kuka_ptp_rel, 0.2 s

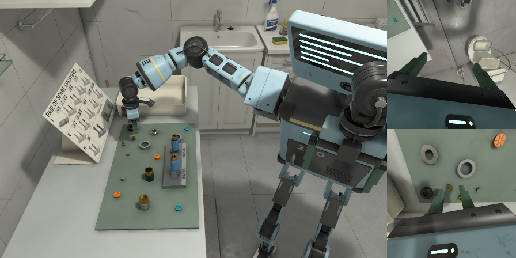R joints 72 112 -75 78 113 -67 8, 216 -762 86, 0 1 -100, 71 71 0, 36. L joints 150 10 -76 76 119 -115 76, 431 23 450, 0 0 -100, 0 100 0, 110. Torso joints 398. Base. Camera 931 -19 912, -65 -40 -64, -52 85 0

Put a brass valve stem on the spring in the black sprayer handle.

R: PTP_REL {A1 0.03, A2 -2.48, A3 -1.34, A4 -4.22, A5 0.72, A6 0.59, A7 -2.43}
